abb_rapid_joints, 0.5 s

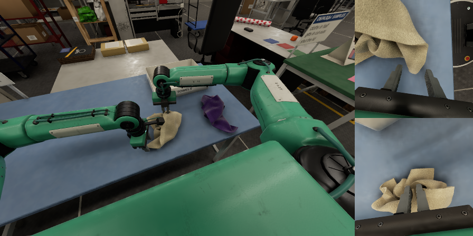R joints 83 34 -90 106 -96 88 -94, 546 -112 46, 0 1 -100, -25 -97 0, 11. L joints 81 26 -92 125 80 -84 -10, 395 20 36, -2 -10 -100, -95 32 -1, 48. Torso joints 551. Base. Head -20 52. Camera 126 -26 534, 57 -21 -79, -34 -94 0
T_ROB_R: MoveAbsJ [83.3,34.2,-89.7,106.3,-96.4,87.9,-93.6], vmax, fine, tool0;
T_ROB_R: g_MoveTo 11.2;
T_ROB_L: MoveAbsJ [80.6,26.2,-91.9,124.7,79.9,-84.2,-9.9], vmax, fine, tool0;
T_ROB_L: g_MoveTo 47.5;
Set_torso [550.8];
Set_base [0.0,0.0,0.0];
Set_head [-20.0,52.1];

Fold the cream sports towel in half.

T_ROB_R: MoveAbsJ [83.2,34.3,-89.7,106.2,-96.3,87.8,-93.8], vmax, fine, tool0;
T_ROB_R: g_MoveTo 1.9;
T_ROB_L: MoveAbsJ [79.7,25.5,-93.1,124.1,78.2,-84.3,-7.9], vmax, fine, tool0;
Set_base [0.0,0.1,0.0];
